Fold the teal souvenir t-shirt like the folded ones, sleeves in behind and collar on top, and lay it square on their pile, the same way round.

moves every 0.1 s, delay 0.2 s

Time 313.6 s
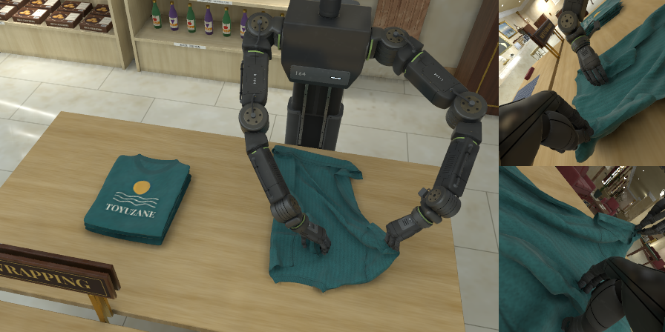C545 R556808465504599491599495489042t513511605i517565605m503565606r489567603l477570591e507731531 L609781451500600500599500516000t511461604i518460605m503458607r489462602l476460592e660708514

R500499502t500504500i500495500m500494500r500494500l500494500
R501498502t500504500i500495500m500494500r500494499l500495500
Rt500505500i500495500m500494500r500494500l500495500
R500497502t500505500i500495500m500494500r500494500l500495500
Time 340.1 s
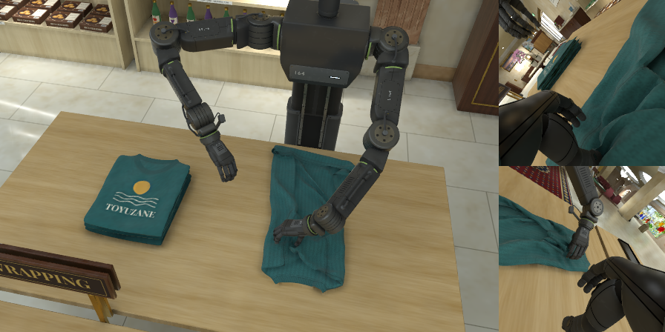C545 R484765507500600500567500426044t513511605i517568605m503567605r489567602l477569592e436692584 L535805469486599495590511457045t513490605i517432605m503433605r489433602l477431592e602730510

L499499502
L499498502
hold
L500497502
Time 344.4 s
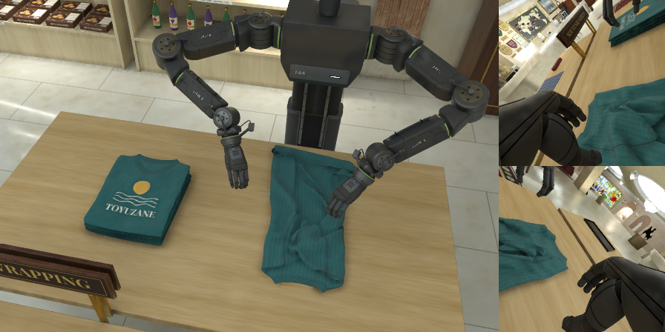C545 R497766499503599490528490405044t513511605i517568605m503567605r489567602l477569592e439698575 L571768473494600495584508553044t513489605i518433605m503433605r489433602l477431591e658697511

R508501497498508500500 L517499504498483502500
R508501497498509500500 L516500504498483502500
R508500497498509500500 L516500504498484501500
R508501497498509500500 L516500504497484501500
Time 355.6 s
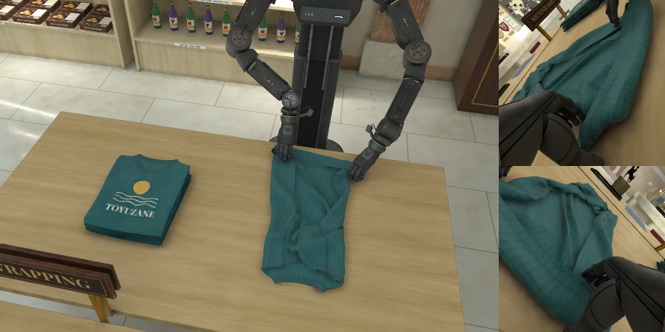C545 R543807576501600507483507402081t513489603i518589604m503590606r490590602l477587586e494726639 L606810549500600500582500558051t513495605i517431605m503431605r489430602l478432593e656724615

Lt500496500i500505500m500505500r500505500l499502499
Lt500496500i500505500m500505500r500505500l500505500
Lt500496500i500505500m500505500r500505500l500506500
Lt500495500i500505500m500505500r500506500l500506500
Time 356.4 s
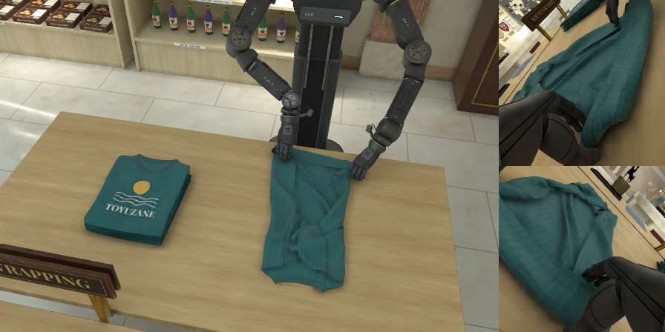C545 R543807576501600507483507402081t513489603i518589604m503590606r490590602l477587586e494726639 L606810549500600500582500558030t513485605i517442605m503443605r489442602l477439592e656724615

L500500502t500494500i500505500m500505500r500506500l500505500
L500501502t500494500i500506500m500505500r500506500l500505500
Lt500494500i500506500m500505500r500506500l500505500
L499502501t500494500i500506500m500505500r500506500l500505500
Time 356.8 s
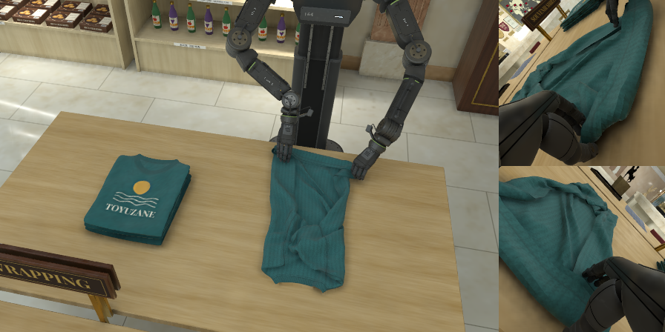C545 R543807576501600507483507402081t513489603i518589604m503590606r490590602l477587586e494726639 L606810549500600500582500558018t513479605i517448606m503449605r489450603l477445592e656724615

Lt500494500i500506500m500505500r500506500l500505500
Lt500493500i500506500m500505500r500506499l500505500
L501501502t500493500i500506499m500505500r500506499l501505500
Lt499493500i500507498m500505500l501505500
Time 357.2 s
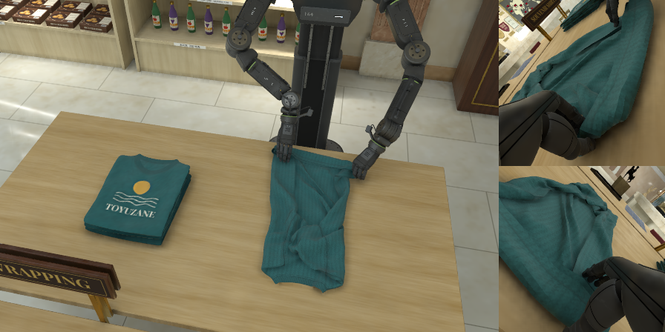C545 R542807576501600507483507402081t513489603i518589604m503590606r490590602l477587586e494726639 L606810548500600500582500558005t513472605i517455606m503455605r489457603l476451592e655725615

Lt499493499m500505499l500505500
Lt500491499i500503499m500504500l500505500
Lt501482494i499509497m501504498
Lt503470486i498516493m501508496
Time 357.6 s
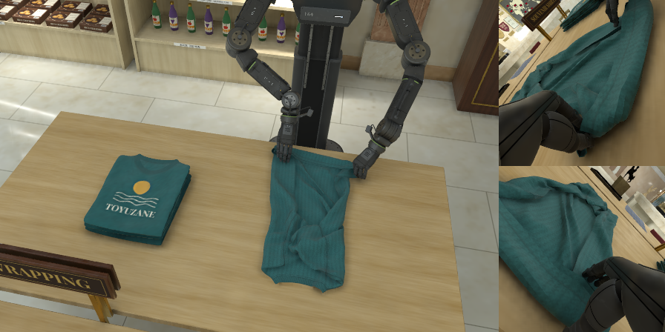C545 R542807576501600507483507402081t513489603i518589604m503590606r490590602l477587586e494726638 L606810549500600500582500558000t513470606i518458606m503459606r489462602l477457592e655725615

Lt505460476i497522488m501511493
Lt505461477m501511494
hold
L500500502
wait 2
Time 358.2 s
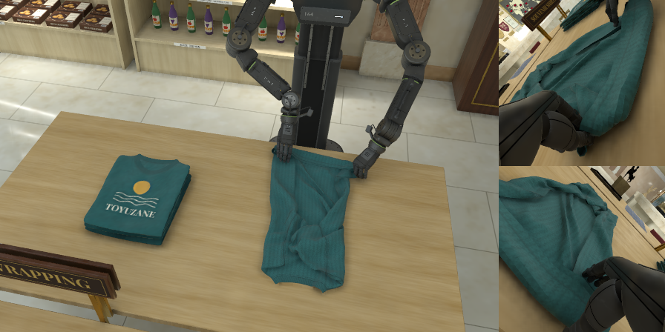C545 R543807576501600507483507402081t513489603i518589604m503590606r490590602l477587586e494726638 L606810549500600500582500558000t513467606i518458606m504460606r489462602l477460592e655725615

hold
L500501502
hold
hold
hold
L500500502
hold
L500501502
hold
hold
hold
L500500502
hold
L500501502
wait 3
L500500502
hold
L500501502
hold
hold
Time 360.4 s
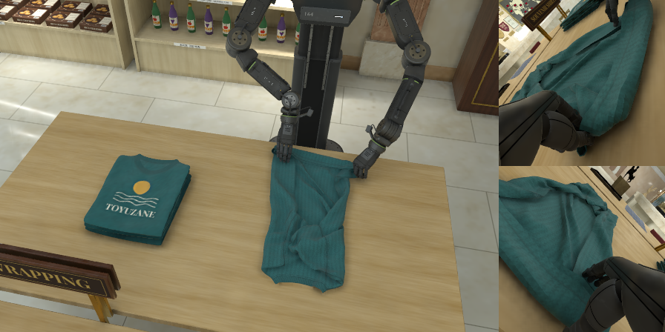C545 R543807576501600507483507402081t513489603i518589604m503590606r490590602l477587586e494726638 L606810549500600500582500558000t513467606i518458606m504460606r489462602l477460592e655725615

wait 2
L500500502
R500500502
R500500504 L500498501
R500499506 L500497502
R501499507 L500495502
R501499509 L501493502
R501498511 L501491502
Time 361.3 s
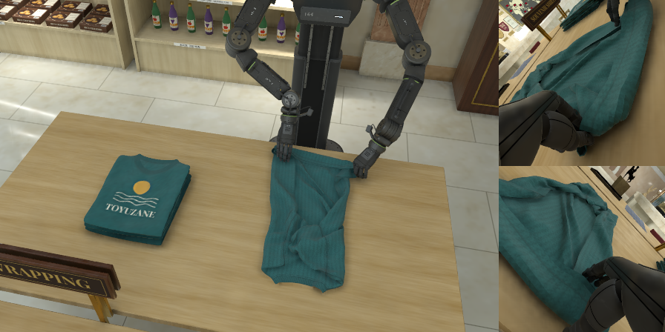C545 R543807577501600507483507402081t513489603i518589604m503590606r490590602l477587586e493726639 L606810549500600500582500558000t513467606i518458606m504460606r489462602l477460592e655725615

R501498512500500499500 L501490502
R501498513 L501488503
R501497514 L502487503
R502496515 L502486504
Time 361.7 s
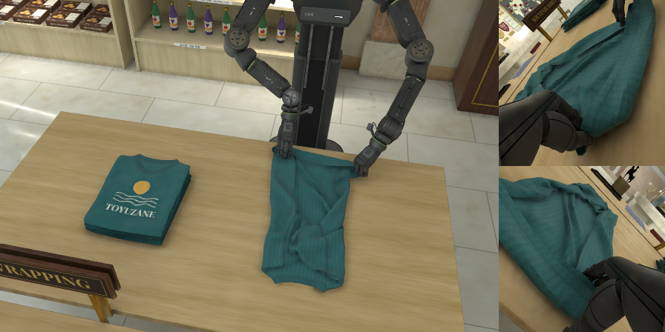C545 R543807580501600507483507402081t513489603i518589604m503590606r490590602l477587586e492726640 L607807549500600500582500558000t513467606i518458606m504460606r489462602l477460592e657723615

R501495514 L503485504500499500500
R501493513 L503484504499497500500
R501491512 L503484506500495500500
R501489512 L504483507500494500500
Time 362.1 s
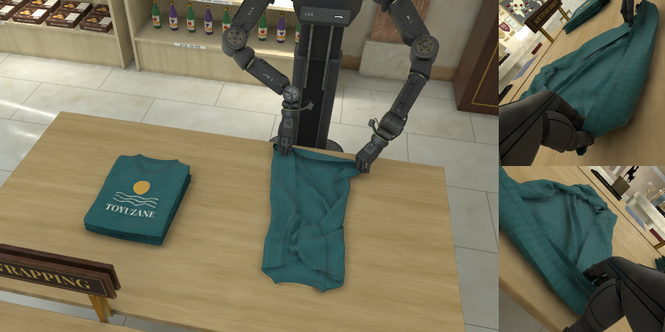C545 R544806584501600507483507402081t513489603i518589604m503590605r490590602l477587586e490727642 L608803550500600500581500558000t513467606i518458606m504460606r489462602l477460592e661719614

R501488511 L504483508500494500500e510476497
R501488511 L504484509500494500500e508475496
R501489511e495493499 L503485510500494500500
R501491512 L503486511500494500500
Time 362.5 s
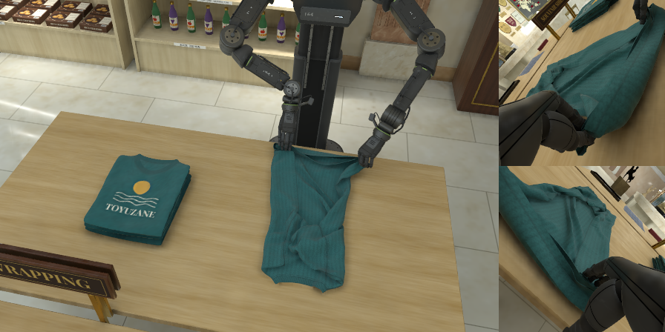C545 R545802588501600507483507402081t513489603i518589604m503590605r490590602l477587586e487726643 L609798551501600500577500563000t513467606i518458606m504460606r489462602l477460592e665712613

R501493513 L502487513501493500500e507479500
R501495514 L502488515501492500500e510487503
R501496514 L502489516501491500500e514494507
R501497514 L502489516500491500500e516500510
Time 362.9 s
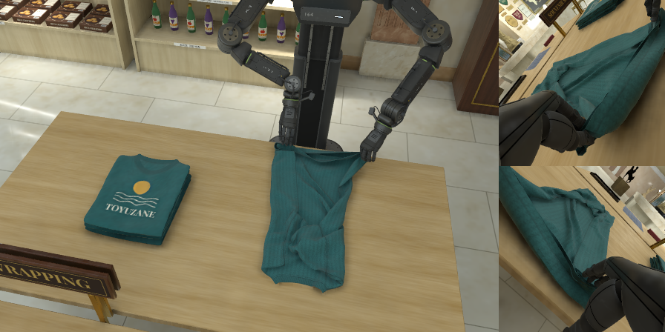C545 R545799592501600507483507402081t513489603i518589604m503590605r490590602l477587586e486724643 L610793554501600500572500569000t513467605i518458606m504460606r489462602l477460592e667704612

R501497515 L502489515500491500500e517503512
R502497515 L502490515500492500500e516506513
R501498515 L502492516500492500500e514507512
R501500515 L501492516500492500500e513505511
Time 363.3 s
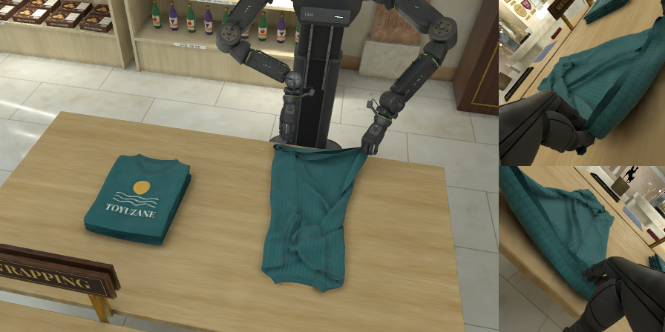C545 R546798596501600507483507402081t513489603i518589604m503590605r490590602l477587586e484724644 L612790559501600500565499576000t513467605i518458606m504460606r489462602l477460592e673703615

R501502514 L501493516499491500500e511505510
R502503514 L499493516499491500500
R501504514 L498493517500491500500
R501506515 L496494517500492500500
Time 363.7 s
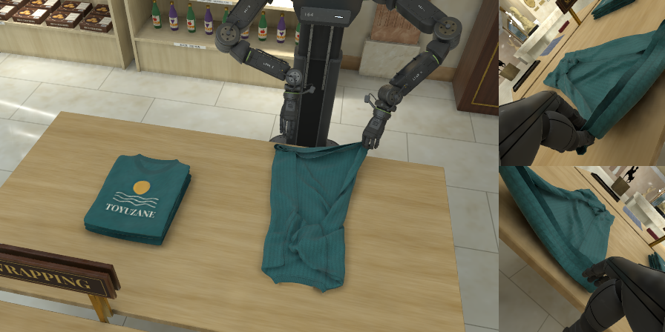C545 R547798601501600507483507402081t513489603i518589604m503590605r490590602l477587586e483725646 L612788564501600500557500582000t513467605i518458606m504460606r489462602l477460592e678705619

R501506515 L495495517500492500500
R502506516 L495496516500492500500
R501506515 L495497516500492500500
R501506516 L495497515500492500500
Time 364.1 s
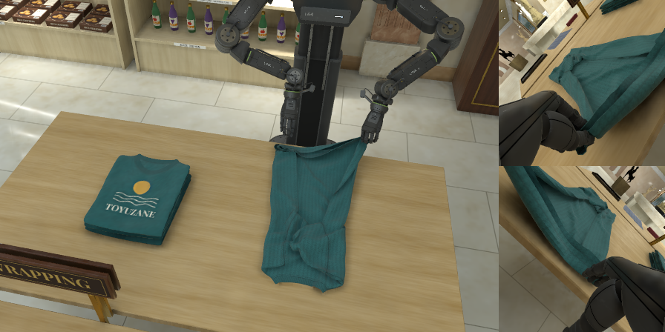C545 R547800605501600507483507402081t513489603i518589604m503590605r490590602l477587586e483727647 L611786569501600500549500587000t513467605i518458606m504460606r489462602l477460592e681706622

R501506516 L494497515500493500500
R502505516 L493498515500493500500
R502506517 L493498514500493500500
R502505517e500504502 L493498513500493500500
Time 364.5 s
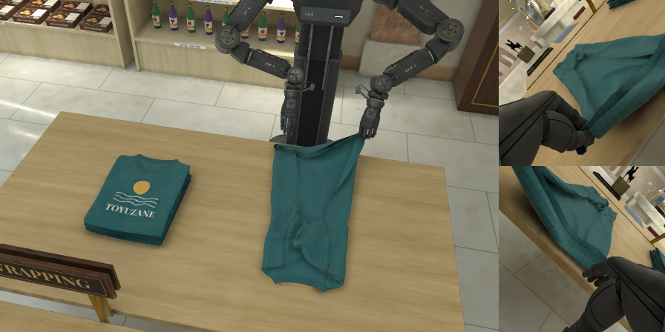C545 R548802610501600507483507402081t513489603i518589604m503590605r490590602l477587586e483729649 L610785574501600500541500591000t513466605i518457606m504460606r489462602l477460592e682708623

R501504517 L493498512500493500500
R501502516 L493499511500494500500
R501501516 L493499510500495500500
R501501515 L493500508500496500500
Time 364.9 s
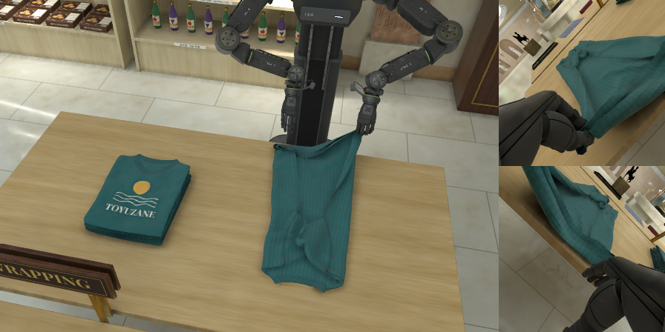C545 R549804616502600507483507402081t513489603i518589604m503590605r490590602l477587586e483731650 L608784578500600500533500594000t513466605i518457606m504460606r489462602l477460592e682710624

R501501514 L494499507500497500500
R501500512 L495499506500497500500
R501500510 L496499505
R501500508 L497500504500498500500
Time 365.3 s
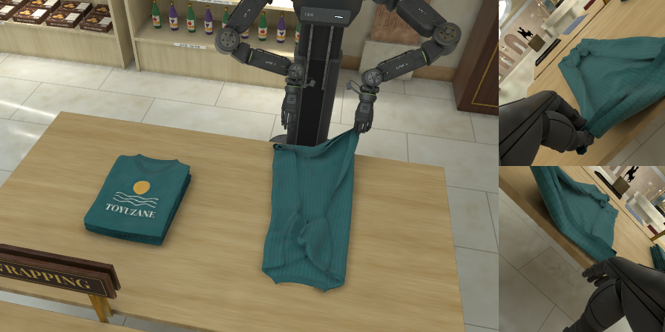C545 R550805620501600507483507402081t513489603i518589604m503590605r490590602l477587586e483732652 L606785581501600500529500596000t513466605i518457606m504460606r489462602l477460592e680712623

R501500507 L497500503
R501500506
L498499502499499500500
hold
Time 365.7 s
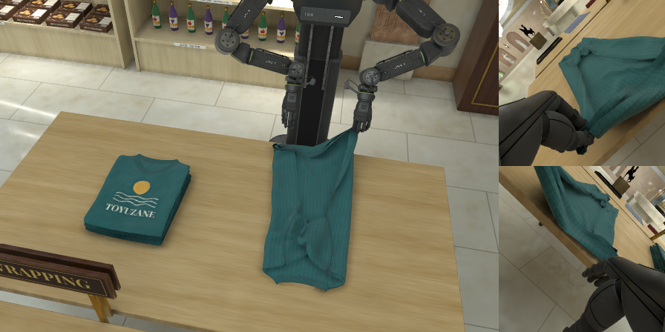C545 R550805623501600507483507402081t513489603i518589604m503590605r490590602l477587586e482733653 L605785582501600500527500596000t513466605i518457606m504460606r489462602l477460592e680713623

hold
L500499501500500500500
hold
hold
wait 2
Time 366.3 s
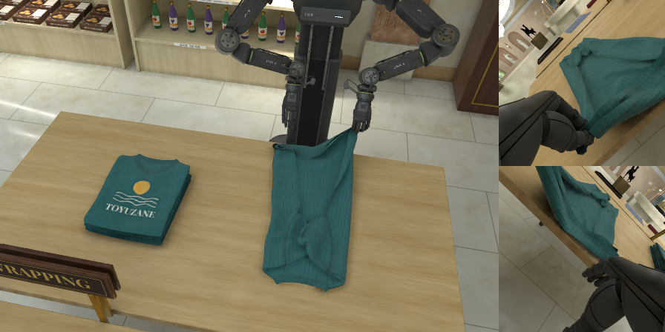C545 R550805623501600507483507402081t513489603i518589604m503590605r490590602l477587586e483733653 L605785582500600500526500597000t513466605i518457606m504460606r489462602l477460592e679713623

R499498500
R499496499
R499493498
R500491496
R499487493
R499485490e498489492
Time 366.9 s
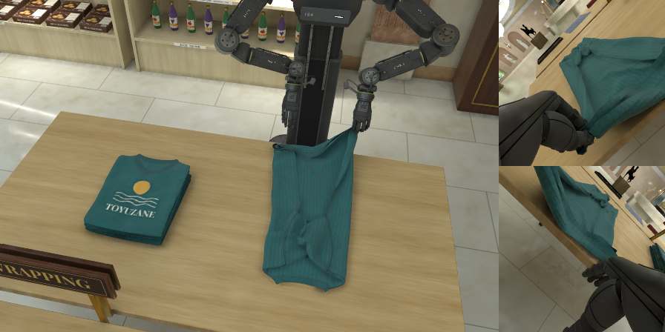C545 R550804623501600507483507402081t513489603i518589604m503590605r490590602l477587586e482733653 L605785582500600500526500597000t513466605i518457606m504460606r489462602l477460592e679713623

R499482487
R499481485
R498483483
R498486482
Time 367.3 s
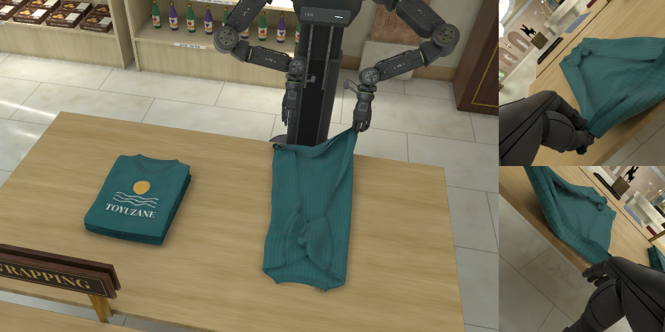C545 R550799620501600507483507402081t513489603i518589604m503590605r490590602l477587586e481730651 L605785582500600500526500597000t513466605i518457606m504460606r489462602l477460592e679713623

R498489480
R498491478501499500500
R498493476
R497494475502499500500e503488490
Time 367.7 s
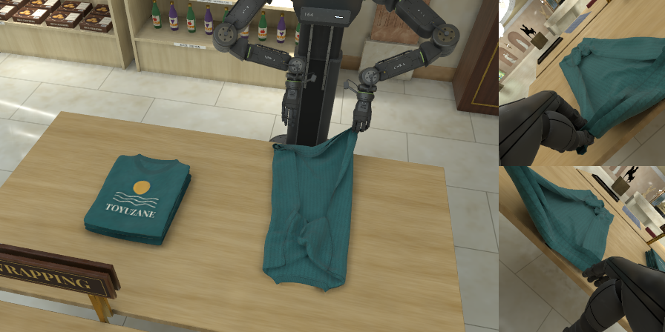C545 R549794613501600507483507402081t513489603i518589604m503590605r490590602l477587586e481727649 L605785582500600500526500597000t513466605i518457606m504460606r489462602l477460592e679713623

R497495474
R497495474502500500500
R498495473502500500500
R497496473502500500500
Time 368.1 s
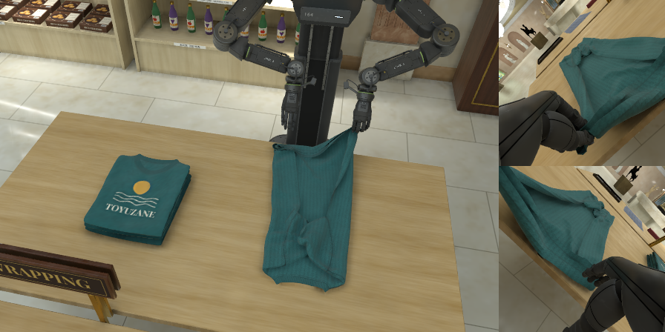C545 R548792605501600509484509402081t513489603i518589604m503590605r490590602l477587586e481723646 L605785582500600500526500597000t513466605i518457606m504460606r489462602l477460592e679713623

R497496473502499499500
R496497474
R495498474502499499500
R494500474502500500500e507493491
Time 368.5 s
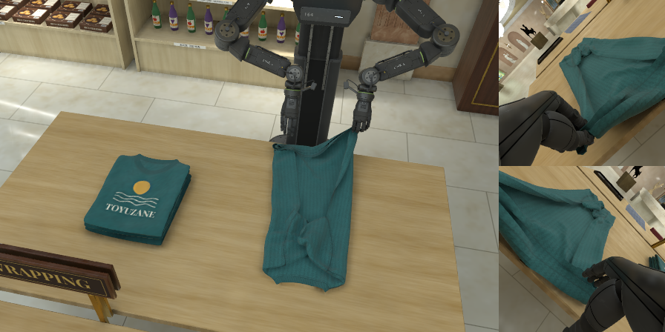C545 R546791596502599512484512402081t513489603i518589604m503590605r490590602l477587586e483721643 L605785582500600500526500597000t513466605i518457606m504460606r489462602l477460592e679713623

R493503474503500500500
R493507473503500500500
R493510474503500499500
R493513477503500499500
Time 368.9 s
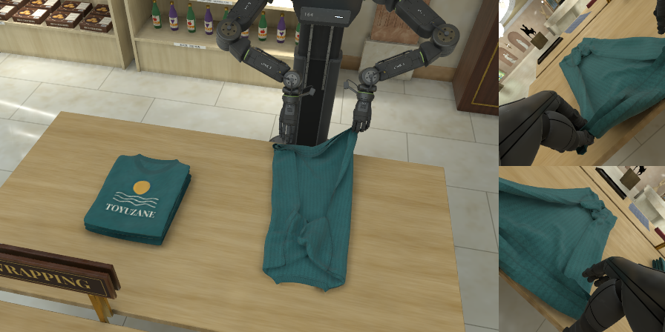C545 R544791587502599515485515402081t513489603i518589604m503590605r490590602l477587586e485719640 L605785582500600500526500597000t513466605i518457606m504460606r489462602l477460592e679713623

R494516485503500500500
R496517492502500500500
R499518498
R500518500
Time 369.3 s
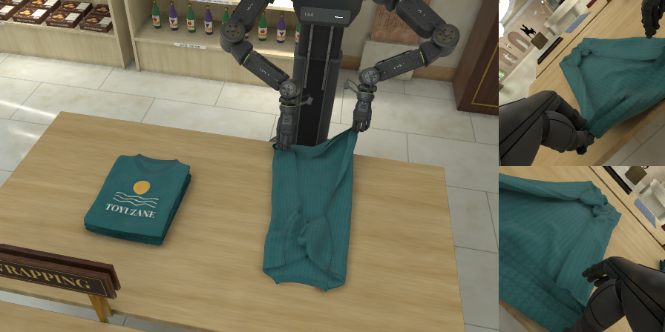C545 R542796579503598519485520403081t513489603i518589604m503590605r490590602l477587586e489720638 L605785582500600500526500597000t513466605i518457606m504460606r489462602l477460592e679713623

R500517502
R500515503
R500511503
R499507503
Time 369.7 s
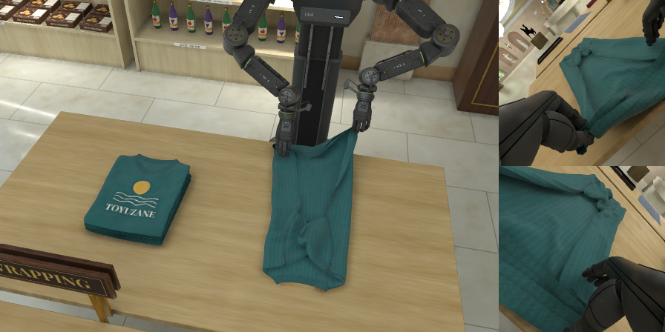C545 R541802578503598520485521403081t513489603i518589604m503590605r490590602l477587586e491723638 L605785582500600500526500597000t513466605i518457606m504460606r489462602l477460592e679713623

R499503502
hold
R500500501
hold
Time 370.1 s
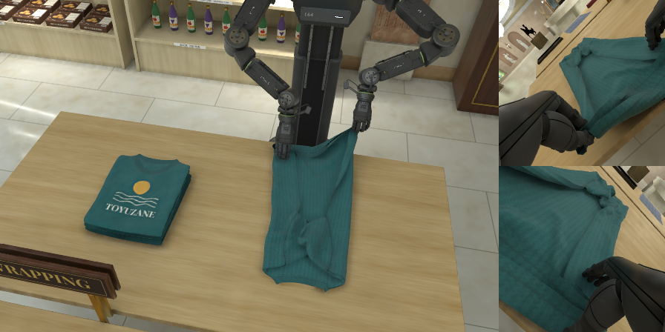C545 R541805578503598520485521403081t513489603i518589604m503590605r490590602l477587586e492725639 L605785582500600500526500597000t513466605i518457606m504460606r489462602l477460592e679713623

hold
R500499502
R500499503e501497498
R500500505
R501500506
R501500508
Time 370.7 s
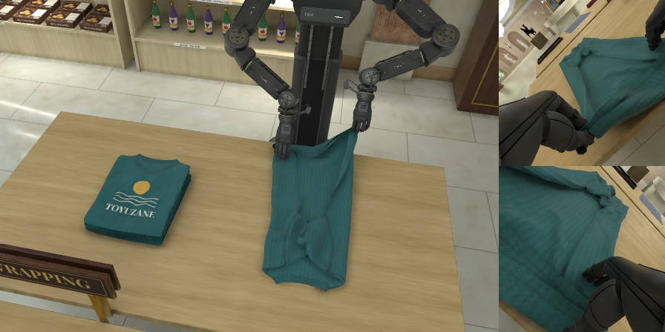C545 R542805579503598520485520403081t513489603i518589604m503590605r490590602l477587586e492725639 L605785582500600500526500597000t513466605i518457606m504460606r489462602l477460592e679713623

R502500510
R502500511
R502500511
R502499511
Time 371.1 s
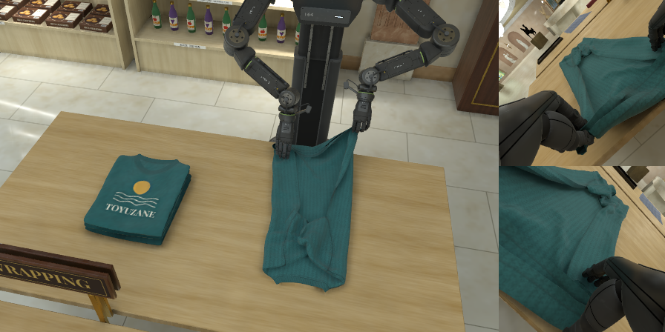C545 R542805581503598520485520403081t513489603i518589604m503590605r490590602l477587586e491724639 L605785582500600500526500597000t513466605i518457606m504460606r489462602l477460592e679713623

R502499512
R502499512
R502499512
R502498511
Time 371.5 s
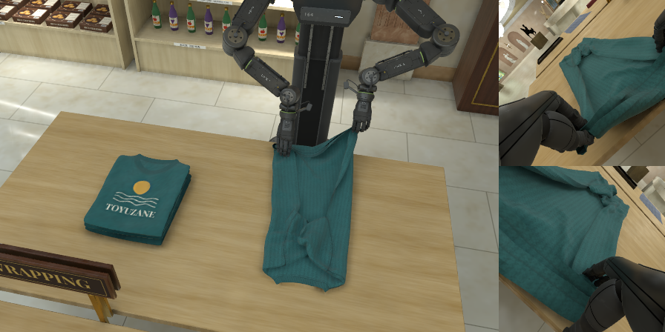C545 R543805584503598520485520403081t513489603i518589604m503590605r490590602l477587586e490725640 L605785582500600500526500597000t513466605i518457606m504460606r489462602l477460592e679713623

R502497511
R502496510
R502495509
R501493508
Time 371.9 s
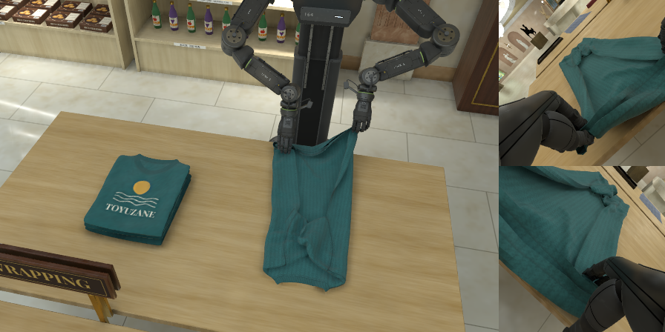C545 R544805587503598520485520403081t513489603i518589604m503590605r490590602l477587586e489725641 L605785582500600500526500597000t513466605i518457606m504460606r489462602l477460592e679713623

R501492507
R500491506
R500492505
R500493503
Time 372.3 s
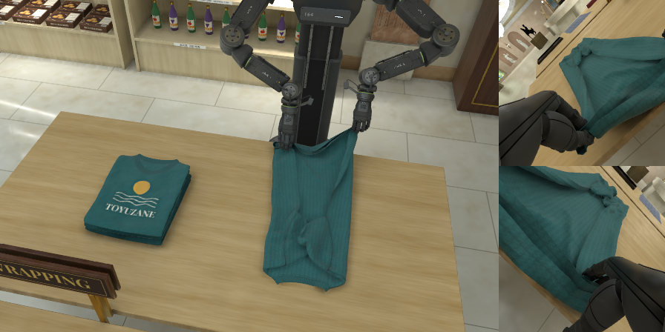C545 R545803590503598520485520403081t513489603i518589604m503590605r490590602l477587586e488725642 L605785582500600500526500597000t513466605i518457606m504460606r489462602l477460592e679713623

R501495502
hold
hold
hold
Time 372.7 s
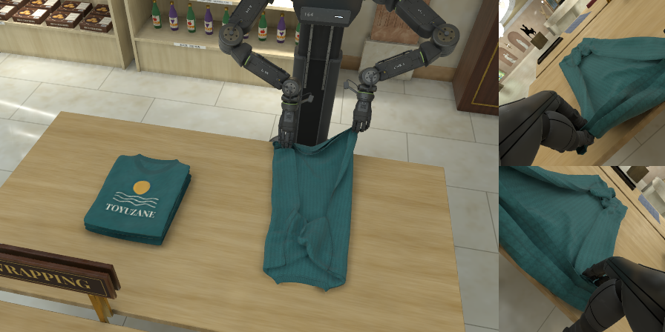C545 R545801591503598520485520403081t513489603i518589604m503590605r490590602l477587586e487724642 L605785582500600500526500597000t513466605i518457606m504460606r489462602l477460592e679713623

R499500501500501500500t500508502i500497501m500497500r500497500l500498501
Rt500510501i500495501m500495499r500495500l500496502
R500501502t500509501m500495500l500496502
R500502502499500500500t500505500i500494500m500495500r500496500l500495502
R501503502t500505500i500495500m500494500r500496500l499495502
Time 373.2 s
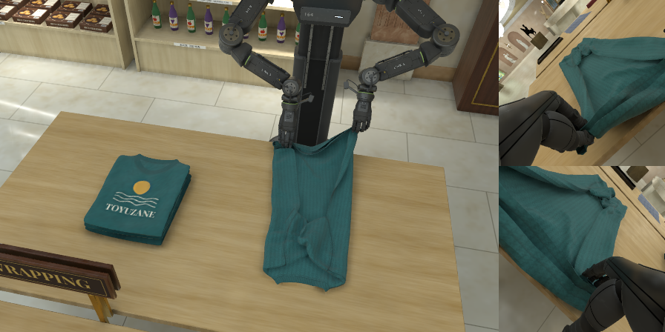C545 R545801591503598520485521403079t513495604i517587605m503587605r490587602l477584588e487724642 L605785582500600500526500597000t513466605i518457606m504460606r489462602l477460592e679713623

R500503502499500500500t500505500i500495500m500495500r500496500l499495502e502499498
R500502501499500500500t500505500i500495500m500495500r500496500l499495501
R500502501498500500500t500505500i500495500m500495500r500496500l500496500
R501502501t500505500i500495500m500495500r500496500l500497499
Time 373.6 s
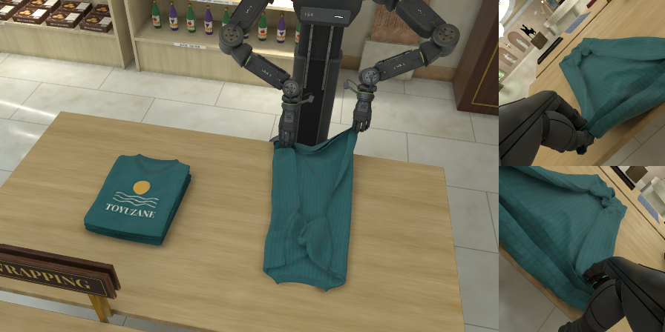C545 R545802591503598520485520403066t513502605i517580605m503581605r490582602l477575592e487725642 L605785582500600500526500597000t513466605i518457606m504460606r489462602l477460592e679713623

R501502501t500505500i500495500m500495500r500496500
R500502500499500500500t500504500i500495500m500495500r500496500
R500501499t500504500i500495500m500495500r500496500l499498499
R499501498499500500500t500504500i500495500m500495500r500496500l500495500
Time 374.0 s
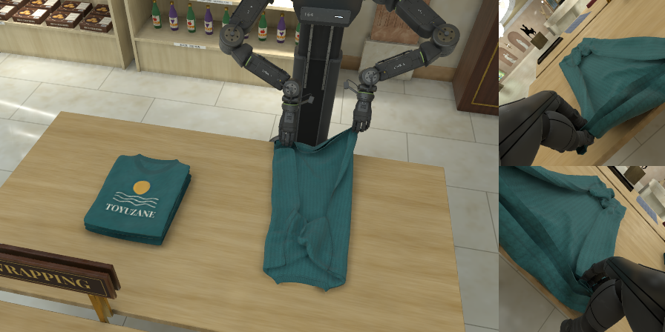C545 R545803591503598518485518403054t513508605i517574605m504575605r490577602l477569592e487725642 L605785582500600500526500597000t513466605i518457606m504460606r489462602l477460592e679713623

R499500498498500500500t500504500i500495500m500495500r500495500l500494500
R499500497t500504500i500495500m500495500r500495500l500494500
R499500497t500504500i500495500m500495500r500495500l500494500
R499500497499500500500i500495500m500495500r500495500l500494500
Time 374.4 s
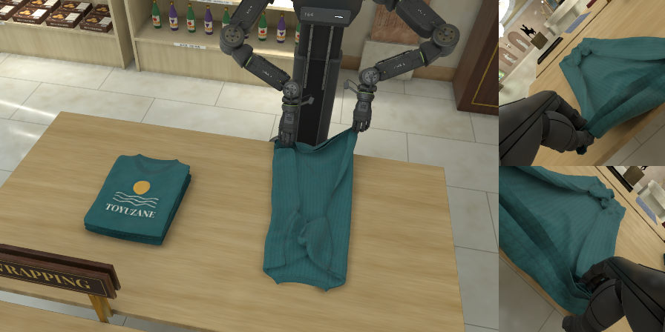C545 R545803590503599517485517403044t513512605i517568605m504569605r490572602l477565591e488725642 L605785582500600500526500597000t513466605i518457606m504460606r489462602l477460592e679713623

R499501497t500504500i500495500m500495500r500495500l500495500
R499501497499500500500t500504500i500495500m500495500r500495500l500495500
R500500497498500500500t500504500i500495500m500495500r500495500l500495500
R500500497t500504500i500495500m500495500r500495500l500495500
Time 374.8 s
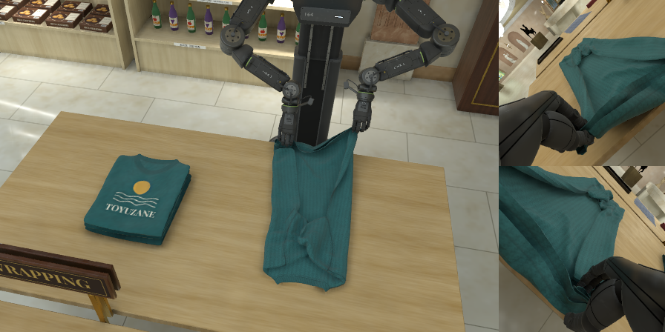C545 R545804589503599516485516402034t513516605i517562605m504563605r490566602l477558591e488725642 L605785582500600500526500597000t513466605i518457606m504460606r489462602l477460592e679713623

R499499497t500504500i500495500m500495500r500495500l500495500
R499499497499500501500t500505500i500495500m500495500r500495500l500495500
R499499497t500505500i500495500m500495500r500495500l500495500
R499499497499500500500t500505500i500495500m500495500r500495500l500495500
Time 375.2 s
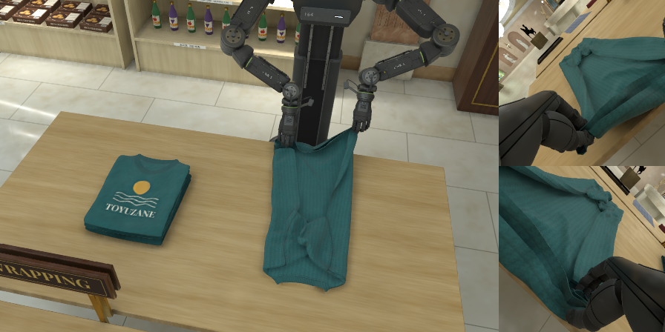C545 R545804587503599514485514402023t513521605i517556605m504557605r490560602l476552591e488725642 L605785582500600500526500597000t513466605i518457606m504460606r489462602l477460592e679713623

R499499497498500500500t500505500i500495500m500495500r500494500l500495500
R500499497t500505500i500495500m500495500r500494500l501495500
R500500498t500505500i500495500m500495500r500494500l501495500
R500500498499500500500t500505500i500494500m500495500r500494500l501495500
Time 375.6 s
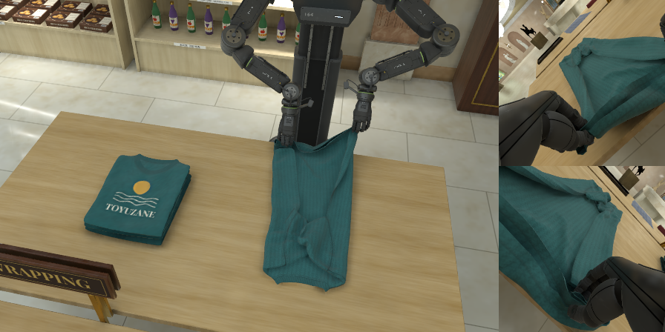C545 R544804586502599513484513402011t513526605i517550605m504551605r490554602l476546592e489725641 L605785582500600500526500597000t513466605i518457606m504460606r489462602l477460592e679713623

R499499498t500505500i500494500m500495500r500494500
R499499498499500500500t499506500i500494499m500495500r500494500l500498500
Rt500507500i500493498m500494500r500494500
R500499500499500500500m500494499r500494499
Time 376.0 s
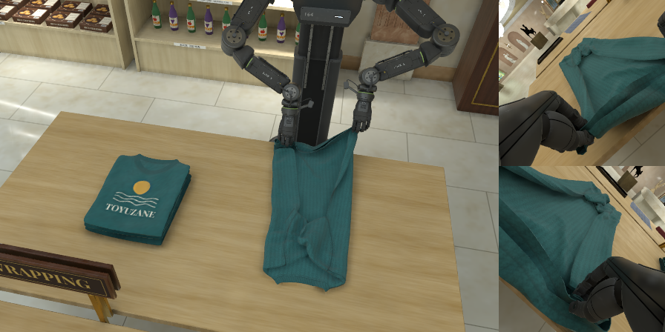C545 R544804585502599512484512402002t513530605i517545606m504546606r490547603l477541592e489726641 L605785582500600500526500597000t513466605i518457606m504460606r489462602l477460592e679713623

R500499501t501512496i500493497m500496498r500495499
Rt502527489i498486494m500493496
Rt504538480i497479490m501490494
Rt505541477i495478488m501488493
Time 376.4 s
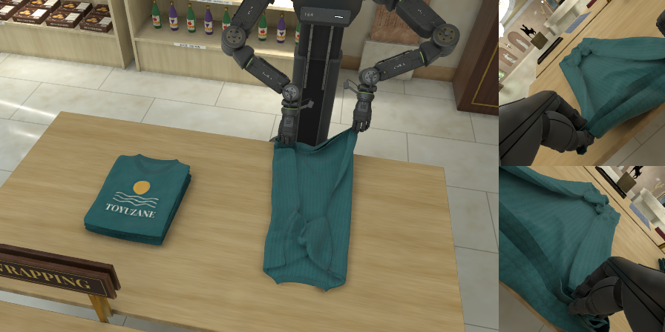C545 R544804584502599511484511402000t513530607i518544606m503543607r490540602l477540592e489726641 L605785582500600500526500597000t513466605i518457606m504460606r489462602l477460592e679713623

Ri494480489
Ri495479489
hold
hold
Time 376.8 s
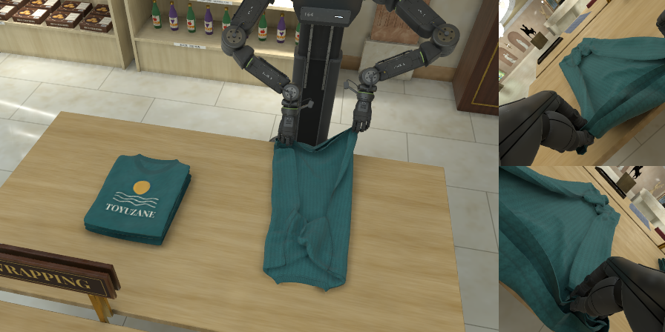C545 R544804584502599511484511402000t512534605i519542606m505543606r490538602l477540592e489726641 L605785582500600500526500597000t513466605i518457606m504460606r489462602l477460592e679713623

R500499502499500500500
R500498503498500500500 L500499502499500500500
R500496504497500500500 L500499502498499501500
R500494505496500501500 L499499502496498501500
R500493507495500501500 L499499502495498501500
